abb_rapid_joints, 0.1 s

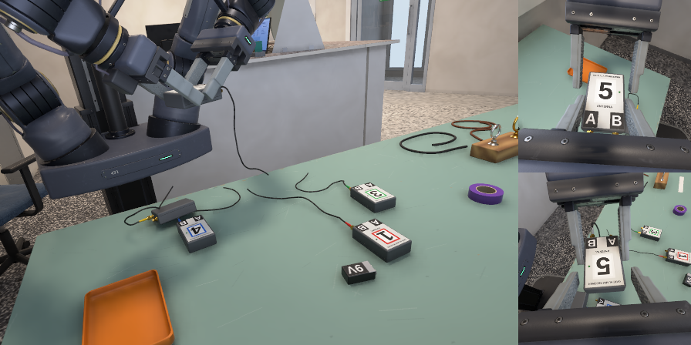R joints -6 38 7 79 26 70 81, 505 2 278, -16 73 -66, 98 21 0, 74. L joints 0 24 10 98 29 48 92, 496 41 280, 16 -73 -67, -98 -21 0, 54. Torso joints 502. Camera 1022 -207 362, -76 52 -40, 59 80 -9
T_ROB_R: MoveAbsJ [-6.2,37.5,7.2,78.6,26.2,69.8,81.3], vmax, fine, tool0;
T_ROB_R: g_MoveTo 74.4;
T_ROB_L: MoveAbsJ [0.2,23.8,10.2,97.7,28.6,48.4,91.9], vmax, fine, tool0;
T_ROB_L: g_MoveTo 54.4;
Set_torso [501.6];

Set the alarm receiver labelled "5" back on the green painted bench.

T_ROB_R: MoveAbsJ [-6.1,37.5,7.2,78.5,26.2,70.0,81.3], vmax, fine, tool0;
T_ROB_R: g_MoveTo 75.2;
T_ROB_L: g_MoveTo 44.8;
